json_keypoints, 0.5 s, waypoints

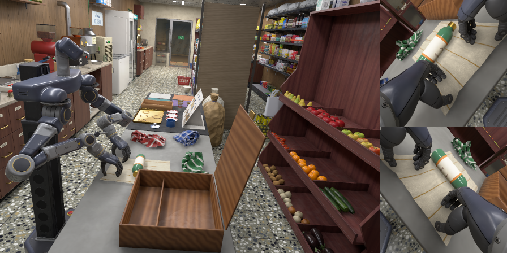R 319 -168 15, 0 0 -100, 93 37 0, 44, tips 14 17 124, 21 76 125, 4 76 125, -12 77 122, -28 79 109. L 323 -3 15, 0 0 -100, -93 37 0, 43, tips 15 -18 124, 21 -76 126, 4 -76 125, -13 -77 122, -28 -79 109. Base. Camera 665 -1398 745, 4 94 -33, 100 -1 8
{"right": {"points": [319.2, -168.3, 134.7, 289.3, -179.7, 14.7, 348.6, -156.0, 14.7], "thumb": [14.3, 17.0, 124.3], "index": [20.9, 75.8, 125.2], "middle": [4.0, 75.9, 124.9], "ring": [-12.4, 77.4, 121.8], "little": [-27.6, 79.4, 109.4]}, "left": {"points": [322.8, -3.1, 135.1, 293.6, 8.5, 15.1, 352.4, -15.0, 15.2], "thumb": [15.2, -17.9, 124.2], "index": [20.5, -75.9, 125.7], "middle": [3.8, -76.4, 125.5], "ring": [-12.6, -76.7, 121.7], "little": [-27.5, -79.1, 109.2]}, "base": [0.0, 0.0, 0.000]}

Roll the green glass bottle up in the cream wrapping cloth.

{"right": {"points": [319.4, -168.3, 132.7, 293.9, -177.8, 12.8, 344.0, -157.8, 12.7], "thumb": [15.3, 22.0, 124.3], "index": [20.9, 70.1, 125.2], "middle": [4.1, 71.9, 124.9], "ring": [-12.4, 71.4, 121.8], "little": [-27.6, 75.4, 109.4]}, "left": {"points": [323.2, -3.2, 133.1, 298.7, 6.5, 13.2, 347.3, -13.0, 13.1], "thumb": [15.2, -22.8, 124.3], "index": [21.0, -69.8, 125.7], "middle": [3.7, -71.4, 125.5], "ring": [-12.6, -70.7, 121.7], "little": [-27.6, -73.1, 109.2]}, "base": [0.1, 0.4, 0.000]}
